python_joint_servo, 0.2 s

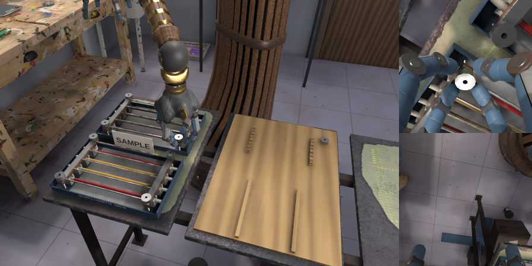R joints 84 65 -101 133 64 -100 -41, 462 -354 237, 0 0 -100, 0 100 0, 195, tips 0 -110 179, 109 0 179, 0 109 179, -109 0 179. L joints -28 77 118 94 -73 -64 131, 628 400 69, 0 -1 -100, 91 40 0, 35, tips 0 28 179, 27 0 179, -1 -27 179, -27 0 179. Torso joints 490. Camera 1049 1027 730, -48 -59 -65, -77 63 -1
right.servo_j([1.472, 1.128, -1.759, 2.322, 1.119, -1.741, -0.717])
right.gripper.move(0.195)
right.move_thumb(0.000, -0.110, 0.179)
right.move_index(0.109, 0.000, 0.179)
right.move_middle(0.000, 0.109, 0.179)
right.move_ring(-0.109, 0.000, 0.179)
left.servo_j([-0.495, 1.344, 2.067, 1.638, -1.272, -1.112, 2.284])
left.gripper.move(0.035)
left.move_thumb(0.000, 0.028, 0.179)
left.move_index(0.027, 0.000, 0.179)
left.move_middle(-0.001, -0.027, 0.179)
left.move_ring(-0.027, 0.000, 0.179)
torso.move(0.490)

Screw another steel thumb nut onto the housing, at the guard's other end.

right.servo_j([1.472, 1.129, -1.757, 2.323, 1.121, -1.742, -0.717])
left.servo_j([-0.481, 1.376, 2.097, 1.636, -1.311, -1.072, 2.685])
left.gripper.move(0.028)
left.move_thumb(0.000, 0.023, 0.179)
left.move_index(0.022, 0.000, 0.179)
left.move_middle(0.000, -0.022, 0.179)
left.move_ring(-0.022, 0.000, 0.179)
torso.move(0.489)
